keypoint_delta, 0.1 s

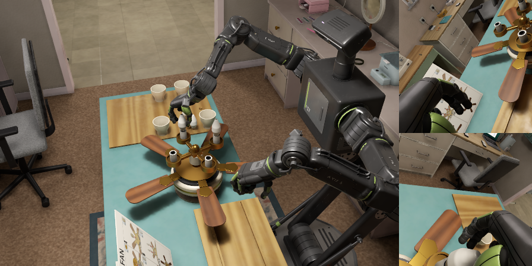R -105 946 1244, 0 100 1, -86 -1 51, 41, tips 15 19 124, 24 75 125, 6 75 125, -10 40 65, -21 39 59. L 118 852 783, 0 100 1, 92 1 -39, 49, tips 15 -15 124, 24 -78 125, 6 -79 126, -9 -40 66, -22 -39 60. Base. Camera 1220, -2 63 78, 100 4 0

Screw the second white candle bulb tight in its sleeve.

R500500499515500523489501475t500500500i500500500m500501500r500500500l500500500 L500500500504500498496501502t500501500i500500500m500499500r500500500l500500499 B500500500
